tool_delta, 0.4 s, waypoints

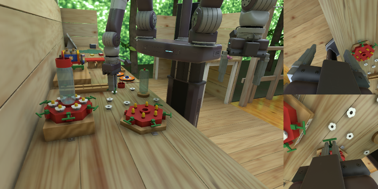R -132 275 781, 0 100 1, 32 -1 95, 13. L 313 139 518, 0 100 -1, -98 0 21, 94. Base. Camera 405, 1 37 93, 100 -4 0

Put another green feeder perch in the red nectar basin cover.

R424461528501500483487 L500500500 B500500500
